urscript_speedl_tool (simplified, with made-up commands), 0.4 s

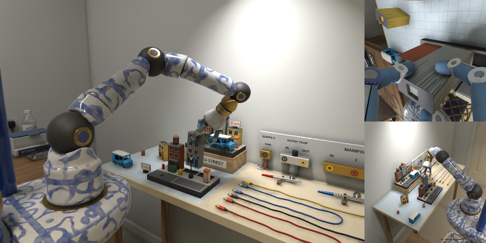R 67 242 898, -55 76 34, 21 52 -83, 38, tips 0 -25 146, 23 12 145, -26 16 147. Base. Camera 1206, 0 19 98, 100 -1 0

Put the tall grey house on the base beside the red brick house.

speedl(in_tool([-0.016, 0.015, 0.040, -0.01, -0.03, -0.01]), a=5)
rq_move(213)
set_thumb([0.000, 0.000, 0.000])
set_index([0.002, 0.002, 0.001])
set_middle([0.000, 0.000, 0.000])
set_base([0.000, 0.000, 0.000])
